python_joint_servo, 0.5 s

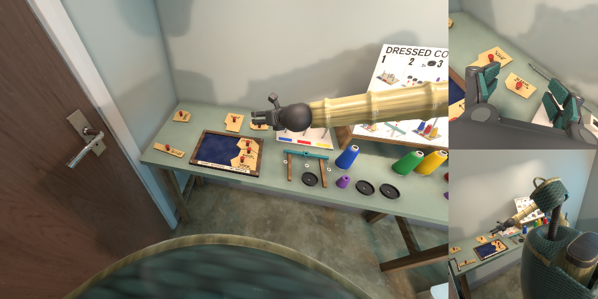R joints 119 42 52 126 33 46 93, 755 -68 894, 75 31 -58, 38 -92 0, 90. Torso joints 513. Camera 128 11 1359, 66 10 -74, 15 -99 0
arm.servo_j([2.076, 0.733, 0.907, 2.201, 0.579, 0.796, 1.626])
arm.gripper.move(0.090)
torso.move(0.513)

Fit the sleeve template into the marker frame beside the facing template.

arm.servo_j([1.984, 0.689, 0.918, 2.133, 0.505, 0.790, 1.661])
arm.gripper.move(0.040)
